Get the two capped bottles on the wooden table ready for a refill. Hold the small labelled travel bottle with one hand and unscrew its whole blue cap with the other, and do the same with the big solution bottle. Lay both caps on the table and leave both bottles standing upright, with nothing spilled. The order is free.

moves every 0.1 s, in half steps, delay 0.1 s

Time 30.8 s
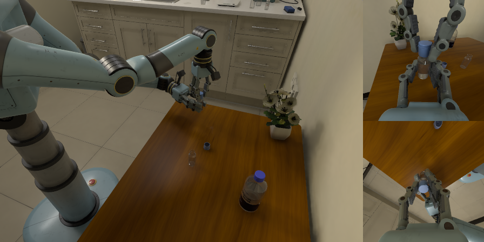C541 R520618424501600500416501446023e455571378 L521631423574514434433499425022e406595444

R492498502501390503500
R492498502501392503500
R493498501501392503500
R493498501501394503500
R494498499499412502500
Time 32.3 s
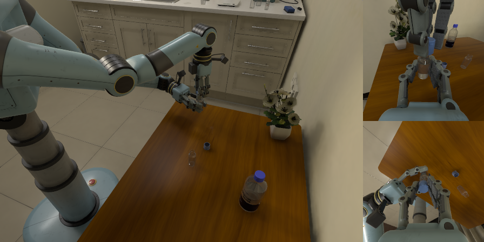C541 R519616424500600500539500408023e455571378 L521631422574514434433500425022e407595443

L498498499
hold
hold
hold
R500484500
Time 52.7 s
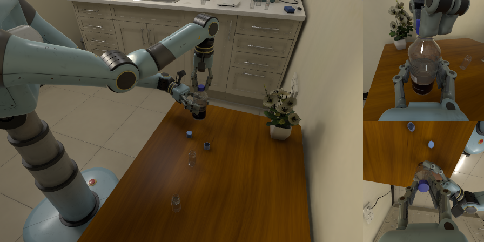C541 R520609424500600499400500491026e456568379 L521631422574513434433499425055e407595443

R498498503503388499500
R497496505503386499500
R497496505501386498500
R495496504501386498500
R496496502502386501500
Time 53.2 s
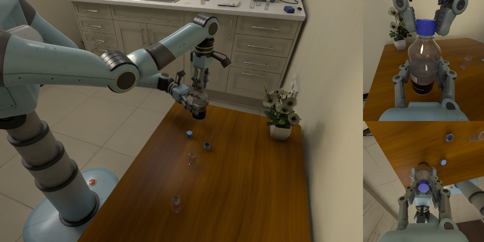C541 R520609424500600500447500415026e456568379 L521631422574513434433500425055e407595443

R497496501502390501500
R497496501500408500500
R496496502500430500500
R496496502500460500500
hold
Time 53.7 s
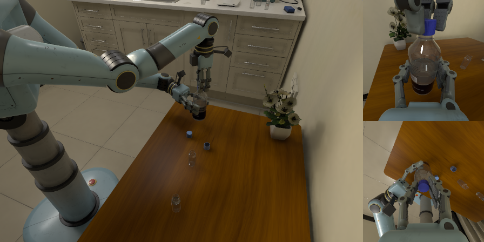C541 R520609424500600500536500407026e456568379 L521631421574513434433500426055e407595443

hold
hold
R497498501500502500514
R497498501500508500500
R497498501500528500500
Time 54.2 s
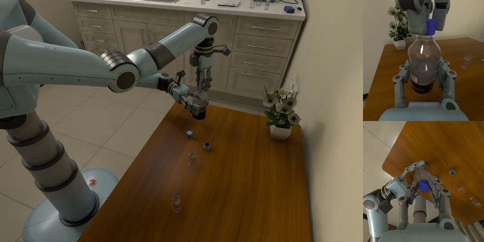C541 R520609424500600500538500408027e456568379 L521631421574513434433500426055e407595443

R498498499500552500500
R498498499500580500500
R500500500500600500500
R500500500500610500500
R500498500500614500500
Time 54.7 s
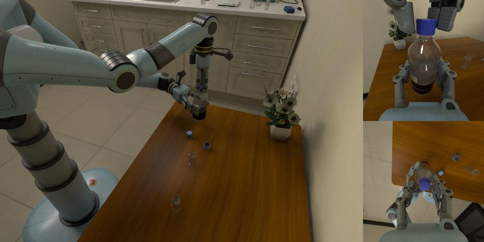C541 R520609424501600500474500404040e456568379 L521631421574514434433500426055e407595443

R498498499500614500500
R498498499500612500500
R498498499501612503500
R500498500501614503500
R501500498500614500500
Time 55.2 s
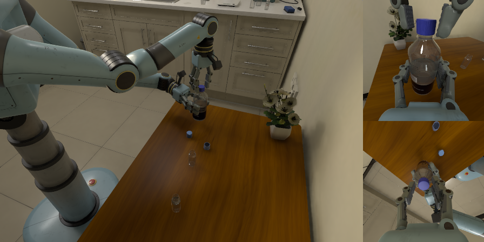C541 R520609424500600500407500464040e456568379 L521631421574514434433500426055e407595443

R498500499498612499500
R497498501500612500500
R500498500500614500500
R500498500499614502500
R498498499499612502500
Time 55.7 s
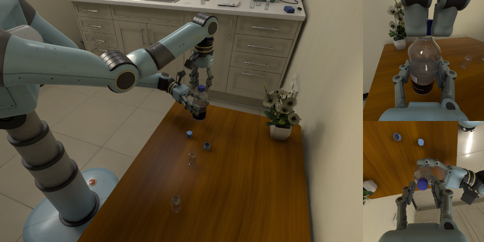C541 R520609424501600500422500562040e456568379 L521631421574514434433500426055e407595443

R498498499500612500500
R498500499500612500500
R498498499500614500500
R500498500500614500500
R500498500500612500500
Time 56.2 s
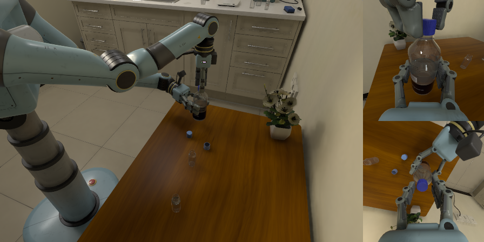C541 R520609424500600500514500599040e456568379 L521631421574514434433500426055e407595443

R498498499500612500500
R498500499500614500500
R498500499500610500500
R500498500500592500500
R500498500500570500500
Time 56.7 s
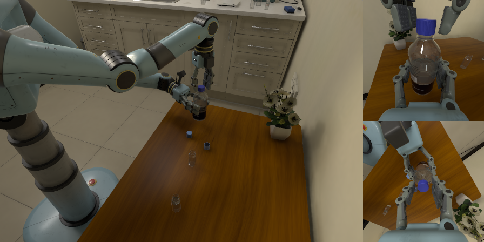C541 R520609424500600500595500531040e456568379 L521631421574514434433500426055e407595443

R498498499500538500500
hold
R497500501500502500500
R499500502
hold
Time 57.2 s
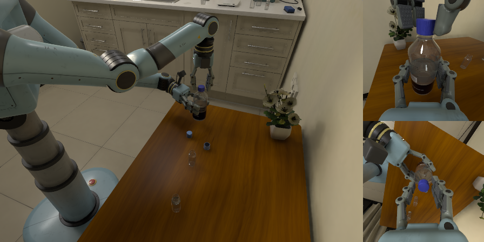C541 R520609424500600500600500507040e456568379 L521631421574514434433500426055e407595443

R500498500500498500460
hold
hold
hold
hold
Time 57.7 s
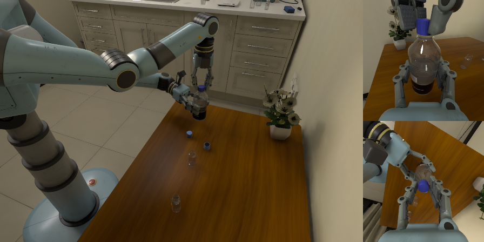C541 R520609424500600500600500508027e456568379 L521631421574514434433500426055e407595443

hold
hold
hold
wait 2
R498498499500496500500
R498498499501476498500
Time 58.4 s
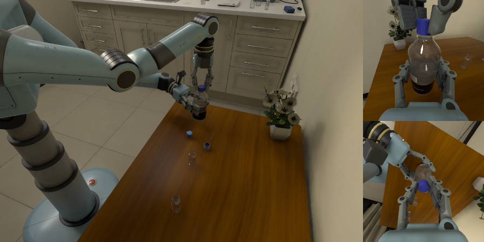C541 R520609424500600500600500508026e456568379 L521631421574514434433500426055e407595443

R500498500501448498500
R500498500500420500500
R503498499500398500500
R503498499500388500500
R502498501501386498500
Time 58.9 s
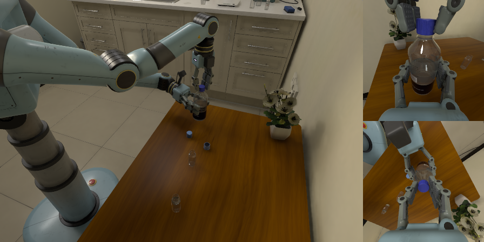C541 R520609424500600500581500559026e456568379 L522631421574515434433499425055e407595443

R503498502501386498500
R502498504501386498500
R502496504501388498500
R502498504501386498500
R502498505501386498500
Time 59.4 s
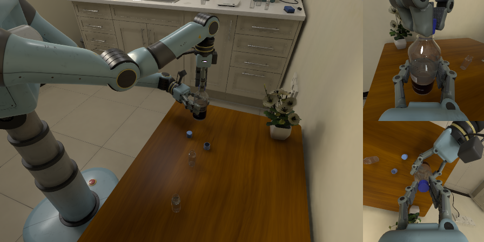C541 R520608424499600499491501600026e457567379 L522631422574514434434498425055e407594443

R502498505504386498500
R502498505504386498500
R499498506504386498500
R499498506502386497500
R498498508502386497500
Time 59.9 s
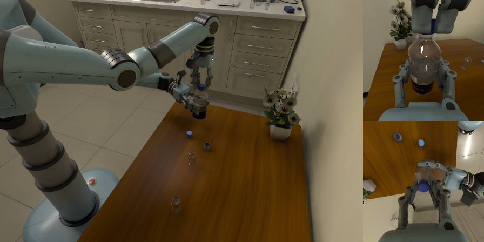C541 R520608424499600499410500543026e457567379 L522631422574514434434498425055e407594444

R498498508503386499500
R497498505503386499500
R497498505503386499500
R495498504503384499500
R495498504503384499500
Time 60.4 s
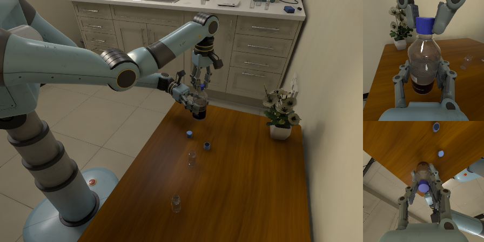C541 R520608424500600499424499435026e456567379 L521631422574513434433499425055e407595443

R495498504504386500500
R495498504502386501500
R496498502502390501500
R495498502502406501500
R496498500502430501500
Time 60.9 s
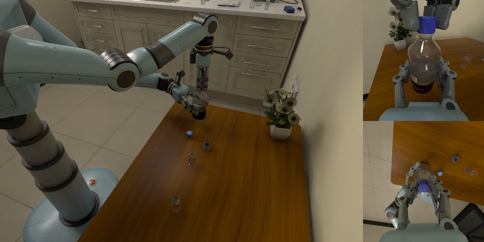C541 R520608424501600499506499400026e456568379 L521631422574513434433500426055e406595443

R496494500502462501500
R497488501502486501500
R497490501
hold
hold
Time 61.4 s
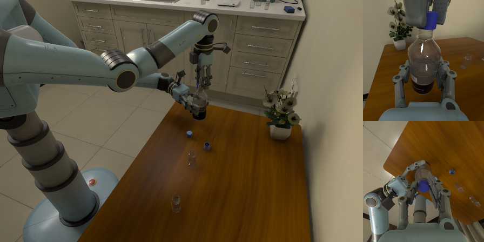C541 R520607424501600500539500408026e456568379 L521631421574514434433501426055e407595443

R497480501
R501464498500504500500
R516462484500512500500
R539476464499522502500
R561496441499534502500
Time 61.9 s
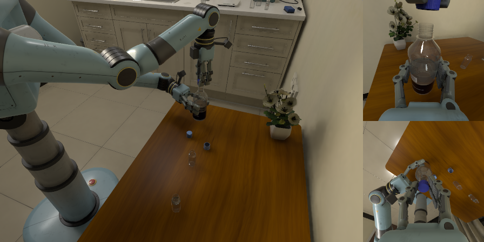C541 R521601423501600500535500406026e458566379 L521631421574514434433500426055e407595443

R572516421500544500500
R555544412501550498500
R533564409501556498500
R518578407500560500500 L498498499
R516580408498560499500
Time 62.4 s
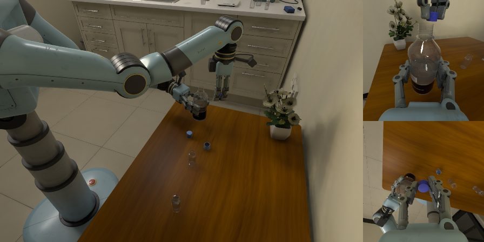C541 R536611401500600500490500401026e466570363 L521631421574514434433500426055e407595443

R515582409498560499500
R515582409498560499500
R516580408500558500500
R516580410500556500500
R513584420500550500500
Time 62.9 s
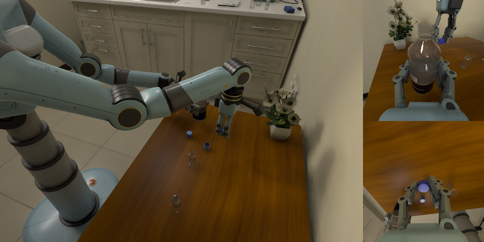C541 R539630379500600500444500417026e465580351 L521631421574514434433500426055e407595443

R509586436498540499500
R507574460499528497500
R503558483501516498500
R500538496
R499522502
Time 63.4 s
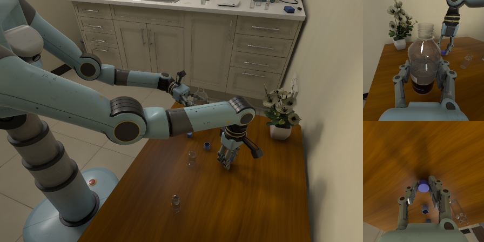C541 R542651364500600500420500440026e466581343 L521631421574514434433500426055e407595443

R499510502498500499500
hold
hold
R499504502500500500521
R499500502
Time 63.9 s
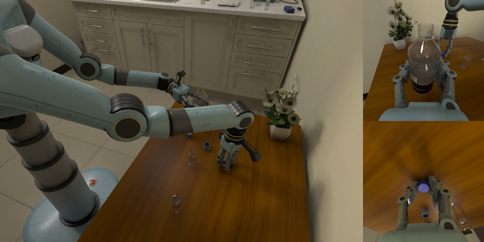C541 R542653364500600500419500441026e467580343 L521631421574514434433500426055e407595443

hold
R497494501
R498480499
R499462502501500498500
R496432511504510498500
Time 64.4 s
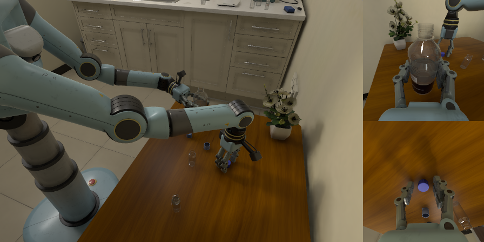C541 R542651364500600500419500441048e465582343 L521631421574514434433500426055e407595443

R488412525506522497500
R479406550511534497500
R465416574514542499500
R460424590516548500500
R457428595516552500500
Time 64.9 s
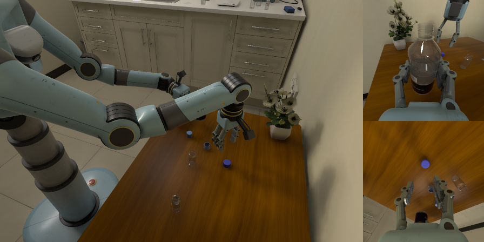C541 R537629377505600508407507465048e459588346 L521631421574514434433500426055e407595443

R456428597518554501500
R456430597521556503500
R456430597522554506500
R457430595522552506500
R458432594519546506500
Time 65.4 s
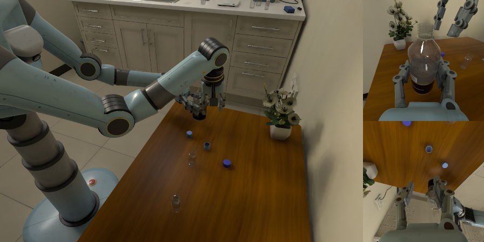C541 R526611402511597522401508515048e452588361 L521631421574514434433500426055e407595443

R461440588517540507500
R474470575513530505500
R484502560510520503500
R496528539506512501500
R502536522503506502500
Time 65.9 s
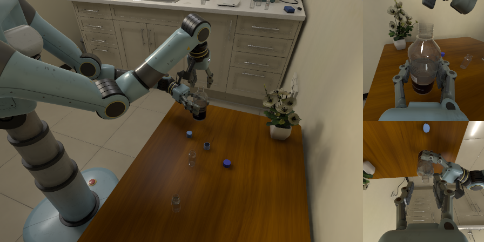C541 R519603422515594530410501543048e447585372 L521631421574514434433500426055e407595443

R503532511
R502520505
R501508503
hold
hold
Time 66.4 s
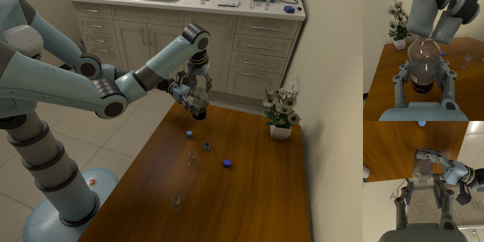C541 R520609424515594530411500545048e446586372 L521631421574514434433500426055e407595443

R498498499501500498460
R498500499501500498460
R498500499500500500460
R500500500500500500464
hold
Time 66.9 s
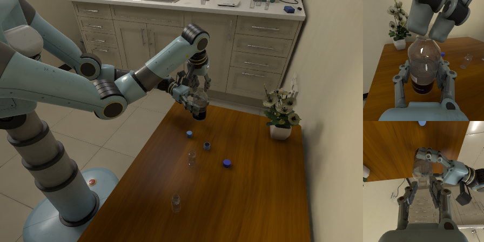C541 R520609424515594530411500545022e446586372 L521631421574514434433500426055e407595443

hold
hold
hold
L500498500500500500540
L500498500500500500540
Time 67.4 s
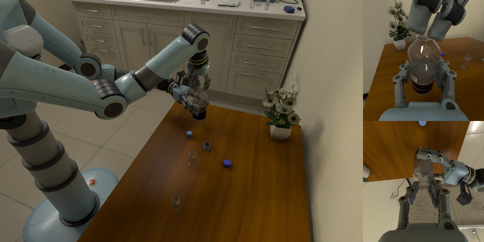C541 R520609424516594531411500545022e446586372 L521631421574514434433500426055e407595443

L500498500500500500540
L498500499500500500540
hold
hold
hold
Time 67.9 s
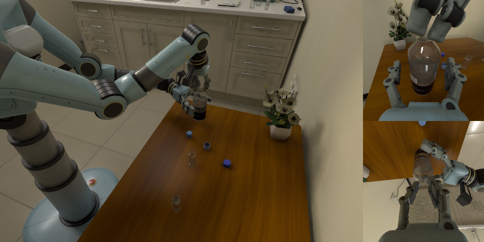C541 R520610424516594531411500545022e446586372 L521631421574514434433500426103e407595443

hold
R502496492
R511496481
R523498460500504500500
R536498433500512500500
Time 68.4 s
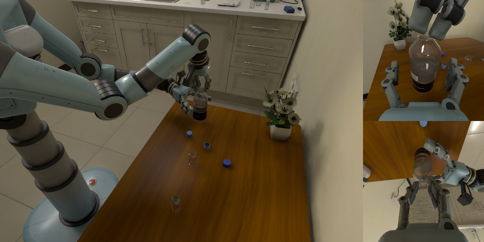C541 R521609423516594531411500545022e447587370 L521631421574514434433500426104e407595443

R539498414500522500500
R538500404500528500500
R535500402498530499500
R534498400498534499500
R531500400499536502500
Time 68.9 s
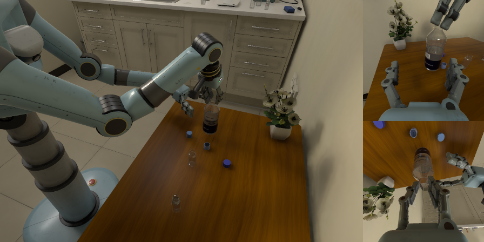C541 R531610401521594527421500562022e453590356 L521631421574514434433500426104e407595443

R530500398499538502500
R530500398498538499500
R528500398498538499500
R528500398498540499500
R529500399500540500500
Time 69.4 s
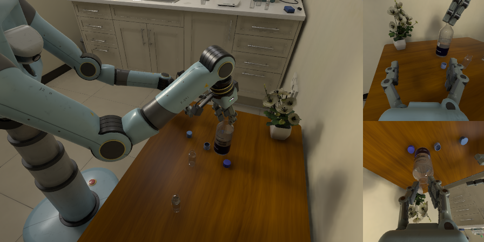C541 R538610374529594519447500585022e456593337 L521631421574514434433500426104e407595443

R530500398500538500500
R530498398498538499500
R529498399498536499500
R529500399500534500500
R528506403500528500500
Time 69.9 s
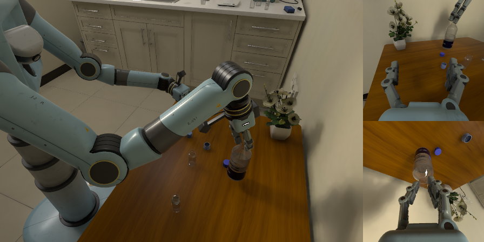C541 R546610347534594508479499598022e459591319 L521631421574514434433500426104e407595443

R525514415498524499500
R517524438497518501500
R509534468497512501500
R500534491
R497526501500502500500
